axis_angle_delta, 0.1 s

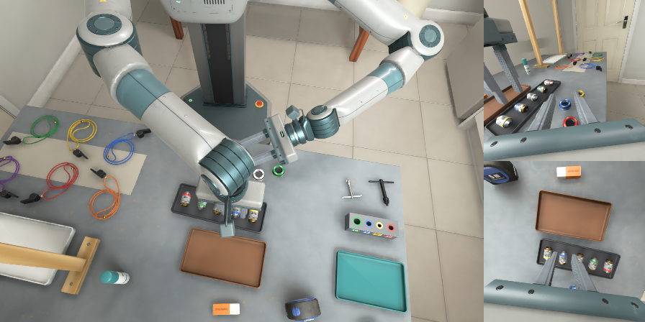R 713 146 66, 0 0 -100, -10 -100 0, 36. L 566 129 53, 32 -89 -32, -94 -34 1, 45. Camera 886 187 703, -44 -4 -90, -7 100 -1

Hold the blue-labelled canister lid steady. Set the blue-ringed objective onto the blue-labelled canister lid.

right position: 0.0 0.0 -0.2; rotation: 0.29 -0.90 0.34 0.2
left position: 0.0 0.0 0.0
